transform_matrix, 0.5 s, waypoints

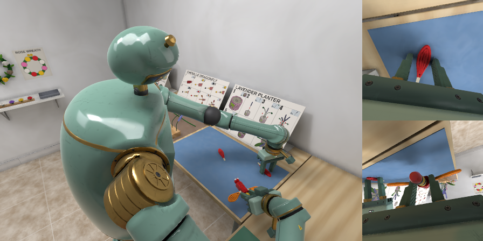R 431 -50 66, -14 79 -60, -98 -19 -1, 26. L 607 102 12, -1 1 -100, -99 -14 0, 41. Base. Camera 126 -487 688, 11 85 -51, 99 -14 -2
right matrix: 0.119 -0.982 -0.144 0.431 -0.583 -0.187 0.791 -0.050 -0.804 -0.010 -0.595 0.066; gripper: 0.026
left matrix: 0.138 -0.990 -0.005 0.607 -0.990 -0.138 0.007 0.102 -0.008 0.004 -1.000 0.012; gripper: 0.041
base: 0.000 0.000 0.000

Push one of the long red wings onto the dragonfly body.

right matrix: 0.119 -0.982 -0.145 0.431 -0.583 -0.187 0.791 -0.050 -0.804 -0.010 -0.595 0.066; gripper: 0.025
left matrix: 0.138 -0.990 -0.006 0.606 -0.990 -0.138 0.007 0.101 -0.008 0.005 -1.000 0.011; gripper: 0.001
